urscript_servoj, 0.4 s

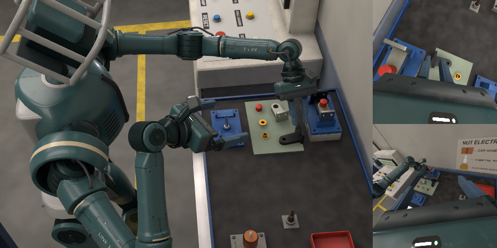R joints 65 56 -17 139 -106 85 39, 410 -175 353, 79 46 -40, 50 -87 -1, 110. L joints 75 10 -54 40 -95 78 -58, 654 44 75, 10 -59 -80, -98 -18 0, 22. Torso joints 466. Base. Camera 334 -886 1173, -1 66 -75, 100 -6 -7
servoj([1.1332, 0.9689, -0.2961, 2.4200, -1.8556, 1.4849, 0.6735]) # right
rq_move(0) # right
servoj([1.3007, 0.1694, -0.9351, 0.6991, -1.6603, 1.3666, -1.0102]) # left
rq_move(205) # left
set_torso([0.466])
set_base([0.000, 0.000, 0.0000])

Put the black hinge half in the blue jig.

servoj([1.2724, 0.1292, -0.9472, 0.6363, -1.6664, 1.3165, -1.0536]) # left
